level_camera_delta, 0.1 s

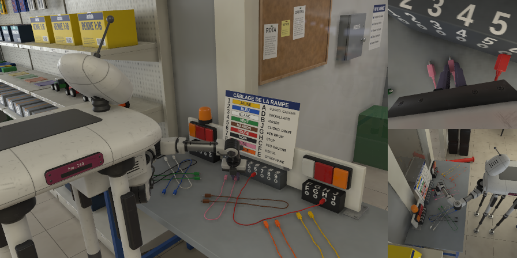R 157 785 1394, 11 91 41, 96 1 -28, 12. Base. Camera 800, -2 35 94, 100 6 0

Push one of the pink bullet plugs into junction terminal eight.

R499476501500500501488 B500500500
